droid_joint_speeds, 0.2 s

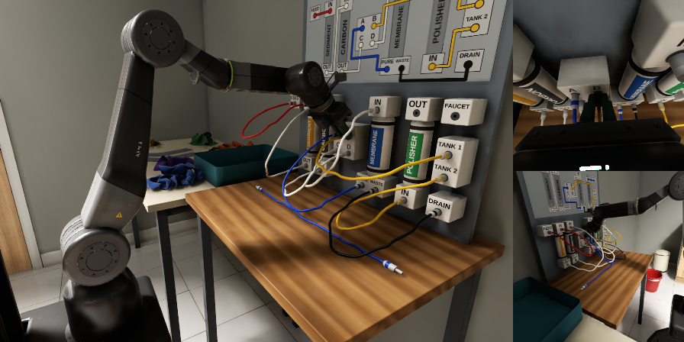R joints -5 29 66 -6 41 8, 740 -19 1026, 71 0 -71, 0 -100 0, 12. Torso joints 274. Base. Camera 90 -628 1171, 48 83 -29, 87 -50 -1

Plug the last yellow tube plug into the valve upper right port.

[0.00, 0.00, 0.00, 0.00, 0.00, 0.00, 0.76, 0.000, -0.002, 0.000, 0.00]
